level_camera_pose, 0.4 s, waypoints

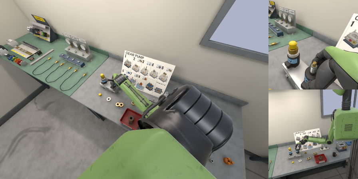R -179 668 489, -42 91 1, 2 0 100, 36, tips 14 21 124, 23 72 125, 6 73 125, -11 43 55. Head -43 58. Camera 1658, 0 84 54, 100 0 0
R455667372458591501502500600036t500500500i500500500m500500500r500500500 E500500

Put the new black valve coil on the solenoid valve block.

R455667372458591501502500600037t500498500i500502500m500502500
